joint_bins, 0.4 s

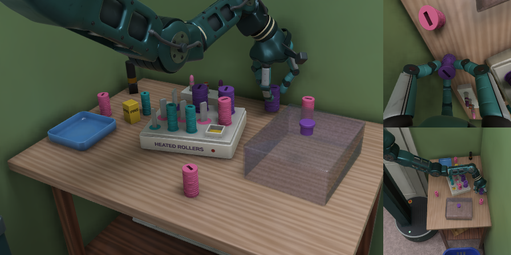R joints 8 48 51 -32 -65 -122, 690 -141 858, 17 -2 -99, -52 85 -10, 31, tips 0 -23 153, 21 12 153, -21 12 152. Torso joints 643. Camera -260 -420 1309, 77 41 -49, 44 -89 -5

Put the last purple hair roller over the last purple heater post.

142 107 169 176 140 53 28 128 128 128 128 128 128 128 128 128 128
